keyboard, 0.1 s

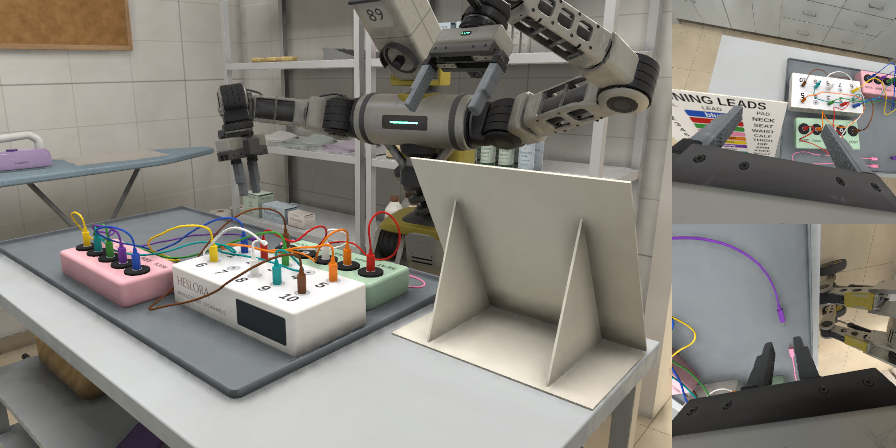R -203 260 1301, 14 98 -12, 65 0 76, 27. L 156 49 862, -48 79 -39, -64 0 77, 110. Base. Camera 388, 0 26 97, 100 2 0

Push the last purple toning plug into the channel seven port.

R> a1 f13 w1 k2 l3
